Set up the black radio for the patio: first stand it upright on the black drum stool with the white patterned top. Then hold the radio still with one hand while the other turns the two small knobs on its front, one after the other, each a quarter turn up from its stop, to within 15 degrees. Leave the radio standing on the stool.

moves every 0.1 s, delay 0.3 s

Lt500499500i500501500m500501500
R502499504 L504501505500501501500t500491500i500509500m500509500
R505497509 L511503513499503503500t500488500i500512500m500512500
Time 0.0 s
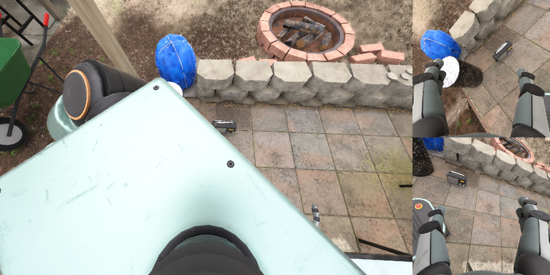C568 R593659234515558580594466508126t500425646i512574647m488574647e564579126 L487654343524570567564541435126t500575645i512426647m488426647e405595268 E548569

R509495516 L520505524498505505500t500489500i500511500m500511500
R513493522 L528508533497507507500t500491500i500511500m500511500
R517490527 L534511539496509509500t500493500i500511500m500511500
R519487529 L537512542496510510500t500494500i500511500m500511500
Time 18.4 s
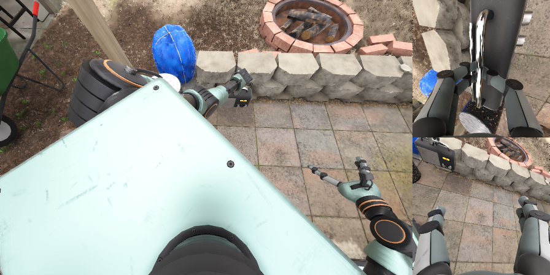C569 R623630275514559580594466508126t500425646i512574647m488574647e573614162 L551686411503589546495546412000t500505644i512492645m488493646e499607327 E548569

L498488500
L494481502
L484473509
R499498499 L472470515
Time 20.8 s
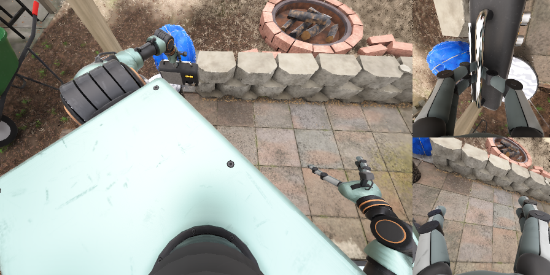C569 R623629275514559580594466508126t500425646i512574647m488574647e574614162 L456659439507588546487547412000t500504644i512492645m488493646e425587340 E548569

L460506499t500482490i500511496m500513494
L468506499501501501500
L480505498
L486505498
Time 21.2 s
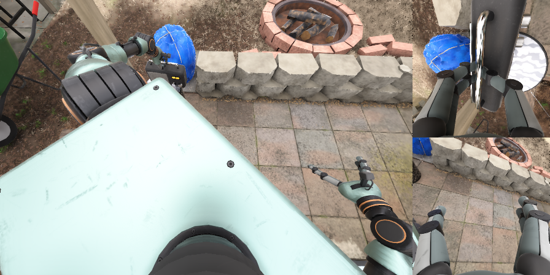C569 R623629275514559580594466508126t500425646i512574647m488574647e574614162 L434663440508588546485547413000t500504644i512492645m488493646e418579340 E548569

L492504498500500500500
L496503498
L498501499
L499500498
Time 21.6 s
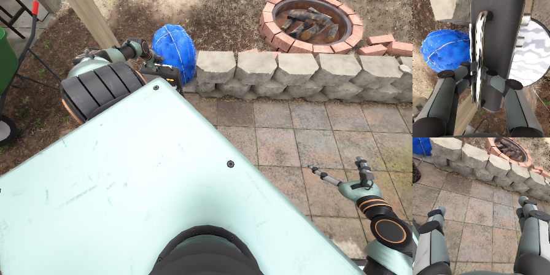C569 R623629275514559580594466508126t500425646i512574647m488574647e574614162 L426667440508588547484547413000t500504644i512492646m488494646e419582340 E548569

L500499498
L499496498
hold
hold
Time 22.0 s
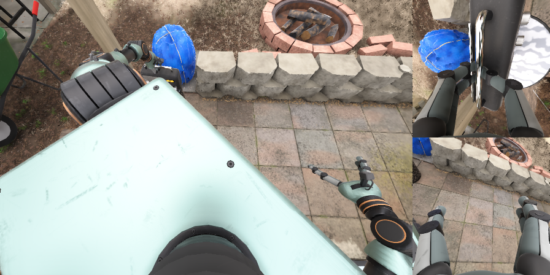C569 R623629275514559580594466508126t500425646i512574647m488574647e574614162 L425670440509588546484547413000t500504644i512492646m488493646e422585340 E548569

hold
L500497498
L500499498
L500500498i500513494m500514493
L500501498
L500501498
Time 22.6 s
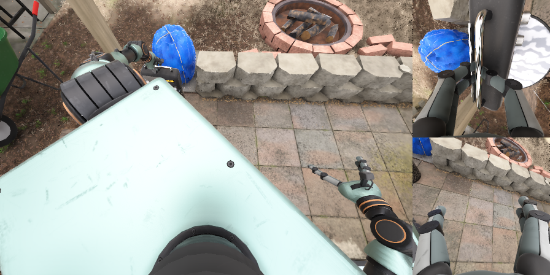C569 R623629275514559580594466508126t500425646i512574647m488574647e574614162 L425670440508588547484547413000t500504644i512492646m488493646e422585340 E548569

L500495498
Li500512494m500513494
hold
hold
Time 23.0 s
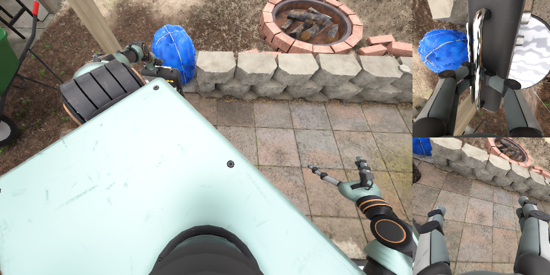C569 R623629275514559580594466508126t500425646i512574647m488574647e574614163 L425671440508588547485547413000t500500642i512494645m488495645e423586341 E548569

hold
hold
L500495500t500487492i500510495m500511495
L500497501t500494497i500505498m500505498
L500497502t500501500i500499500m500499500
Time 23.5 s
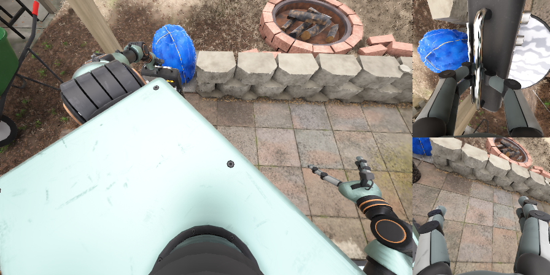C569 R623629275514559580594466508126t500425646i512574647m488574647e574614162 L425671440508588546484547413000t500501643i512495645m488496645e423586340 E548569

Lt500502500i500498500m500498500
L500497499t500506500i500495500m500495500
L500496498t500511500i500490500m500491500
L500495498t500524501i500479501m500481501
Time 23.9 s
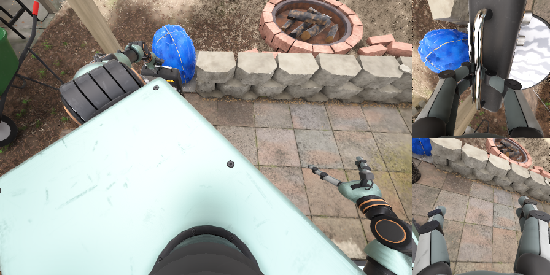C569 R623629275514559580594466508126t500425646i512574647m488574647e574614163 L425671441508588547484547413000t500503643i512494645m488494646e424586341 E548569

L499494496t500527502i500469500m500475501
L498491495t500529502i500461498m500468500
L498488493t500531500i500466498m500466498
L497482493499498498500t500537498i500474499m500470499
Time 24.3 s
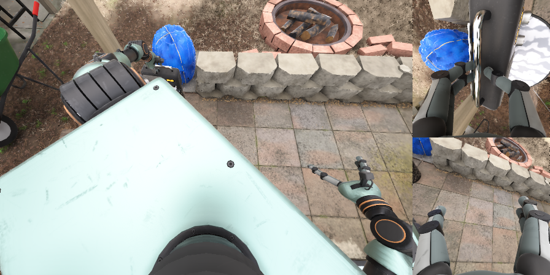C569 R623629275514559580594466508126t500425646i512574647m488574647e574614163 L425670441508588547485547413020t500518644i512480646m488481646e424586341 E548569

L497477492499495496500t500542495i500480501m500476500
L495474496498490494500t500528499i500481501m500481501
L494476499497486492500t500512501i500487501
L493481503496484490500t500500503m500490500
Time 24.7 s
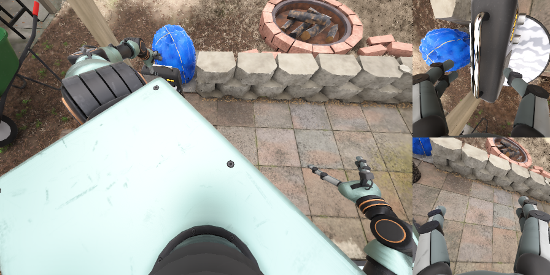C569 R623629275514559580594466508126t500425646i512574647m488574647e574614163 L424664439509588546487547413095t500556645i512442645m488445646e418580340 E548569

L493486505496483490500t500499502
L492491506497484490500t500500501
L491493506497484490500
L491495505497483491500
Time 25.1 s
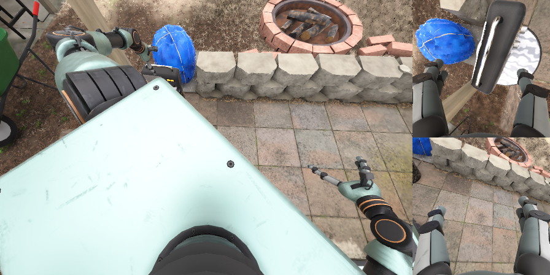C569 R623629275514559580594466508126t500425646i512574647m488574647e574614163 L421656439510589544510543410126t500575645i512425646m488428647e414569342 E548569

L491496504497483491500
L490497503498484491500
L490499501498483491500
L489499500497483491500
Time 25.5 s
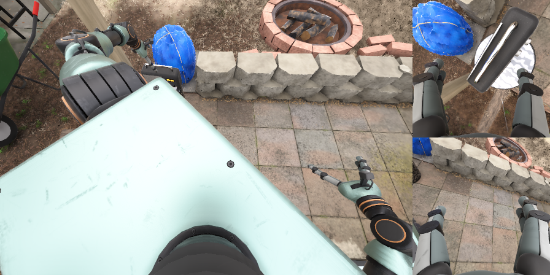C569 R623629275514559580594466508126t500425646i512574647m488574647e574614163 L418654442512590542537535414126t500575646i512426646m488426647e416572343 E548569

L488499498497484491500
L488500496497484491500
L487501494498483491500
L487501493498483491500
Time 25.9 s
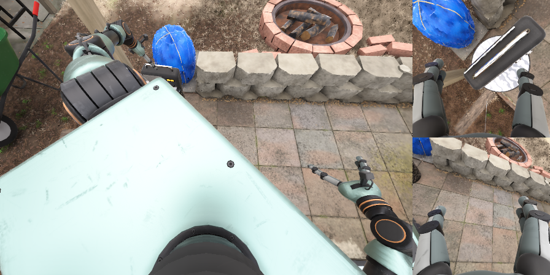C569 R623629275514559580594466508126t500425646i512574647m488574647e574614163 L414653443514590542561525425126t500575646i512426646m488426647e419574344 E548569

L486500492498483491500
L487501490497483491500
L486502489497483491500
L487502489497484492500
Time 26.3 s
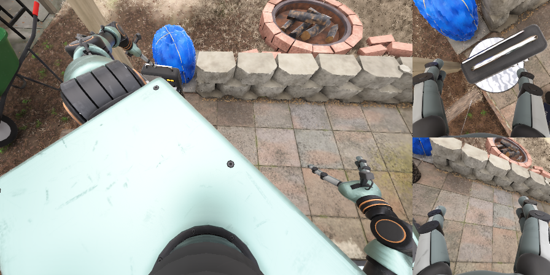C569 R623629275514559580594466508126t500425646i512574647m488574647e574614163 L409655441516589542580514441126t500575646i512426646m488426647e420575344 E548569

L487501488497483492500
L488501488497483492500
L487501488497483491500
L487502488497483491500
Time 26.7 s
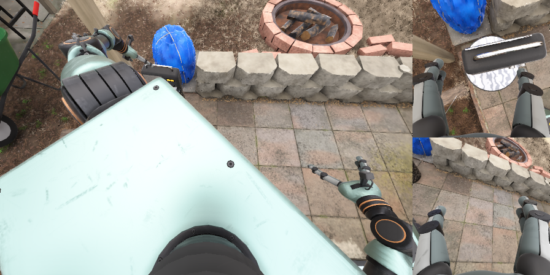C569 R623629275514559580594466508126t500425646i512574647m488574647e574614163 L403656437517589542593500462126t500575646i512426646m488426647e417574343 E548569

L488502489497484492500
L489502489497483492500
L490501489497483491500
L490501489497483491500
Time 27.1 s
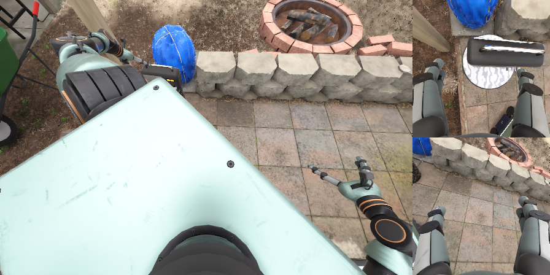C569 R623629275514559580594466508126t500425646i512574647m488574647e574614163 L398657432518589542598487486126t500575646i512426646m488426647e414572341 E548569

L491501490497483491500
L491501491497483492500
L492501491497484492500
L493501492497484491500
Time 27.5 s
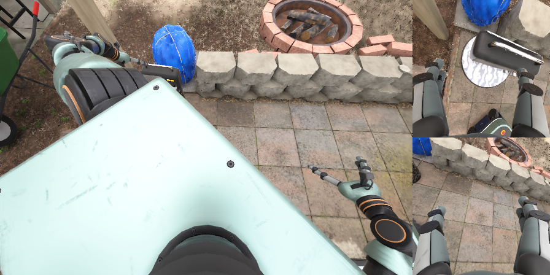C569 R623629275514559580594466508126t500425646i512574647m488574647e574614163 L394659428518589542596475511126t500575646i512426646m488426647e411570339 E548569

L493501492496483491500
L493500493496483491500
L493500493497483491500
L494500494497484492500
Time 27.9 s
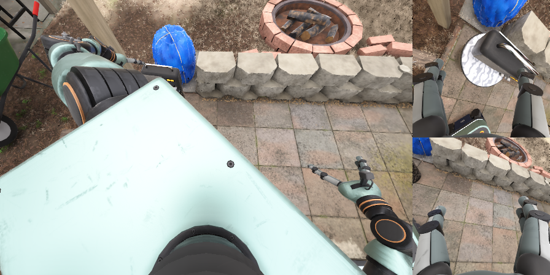C569 R623629275514559580594466508126t500425646i512574647m488574647e574614163 L390660425519588542586464535126t500575646i512426646m488426647e410570338 E548569

L494500494497484492500
L494500495497483491500
L494500494496483491500
L495500495496484491500
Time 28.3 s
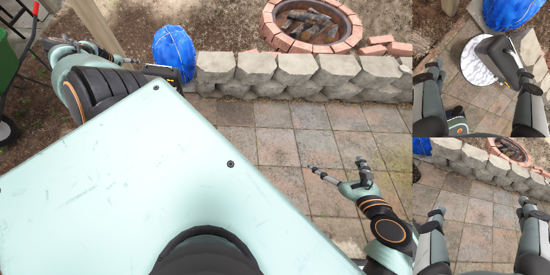C569 R623629275514559580594466508126t500425646i512574647m488574647e574614163 L388660423520588542570457556126t500575646i512426646m488426647e409570337 E548569

L494500495497483491500
L495500495497483491500
L495499495497484491500
L495499495497483491500
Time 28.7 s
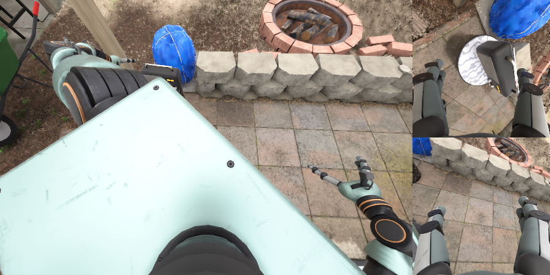C569 R623629275514559580594466508126t500425646i512574647m488574647e574614163 L385661421521588543548452574126t500575646i512426646m488426647e409572336 E548569

L495499495497483491500
L495499495497483491500
L495499496497484491500
L495499495497484491500
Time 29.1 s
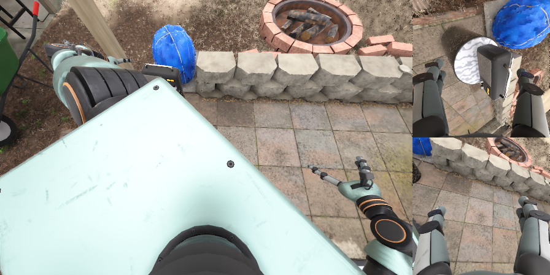C569 R623629275514559580594466508126t500425646i512574647m488574647e574614163 L383661419522587544522452585126t500575646i512426646m488426647e409573335 E548569

L495499495497483491500
L495499495497483491500
L495498496497484492500
L495498496497485492500
